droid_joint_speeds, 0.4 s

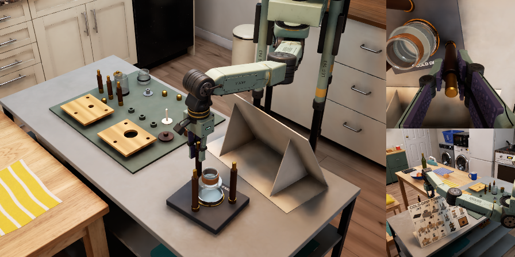R joints -12 104 88 43 81 101 -3, 888 -126 948, -1 0 -100, -49 -87 1, 18. Torso joints 613. Base. Camera 1906 273 1828, -75 -31 -58, -37 93 -1

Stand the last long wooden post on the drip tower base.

[-0.03, -0.03, 0.01, 0.05, 0.00, -0.03, -0.02, 0.91, 0.000, 0.000, 0.000, 0.000]
